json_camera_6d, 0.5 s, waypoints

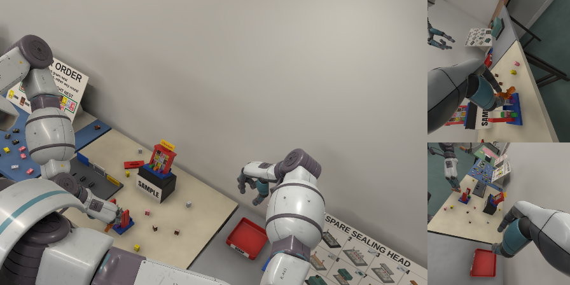R 118 172 1278, -16 73 66, -66 -58 48, 21, tips 21 29 153, 22 87 155, 9 54 93. L -363 271 1387, 6 37 93, -96 -24 16, 3, tips 22 -41 153, 25 -73 155, 9 -56 79. Base. Camera 1274, 17 -74 -66
{"right": {"position": [0.118, 0.172, 1.278], "rotation": [-0.735, 0.357, -0.577, -0.658, -0.580, 0.480], "gripper": 0.021, "thumb": [0.021, 0.029, 0.153], "index": [0.022, 0.087, 0.155], "middle": [0.009, 0.054, 0.093]}, "left": {"position": [-0.363, 0.271, 1.387], "rotation": [-0.284, 0.897, -0.337, -0.957, -0.244, 0.157], "gripper": 0.003, "thumb": [0.022, -0.041, 0.153], "index": [0.025, -0.073, 0.155], "middle": [0.009, -0.056, 0.079]}, "base": [0.000, 0.000, 0.000]}

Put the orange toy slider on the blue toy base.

{"right": {"position": [0.119, 0.172, 1.278], "rotation": [-0.735, 0.358, -0.576, -0.658, -0.580, 0.480], "gripper": 0.021, "thumb": [0.021, 0.029, 0.153], "index": [0.022, 0.087, 0.155], "middle": [0.009, 0.054, 0.093]}, "left": {"position": [-0.385, 0.280, 1.432], "rotation": [-0.537, 0.786, -0.307, -0.824, -0.412, 0.388], "gripper": 0.000, "thumb": [0.023, -0.051, 0.151], "index": [0.026, -0.063, 0.151], "middle": [0.009, -0.056, 0.078]}, "base": [0.000, 0.000, 0.000]}
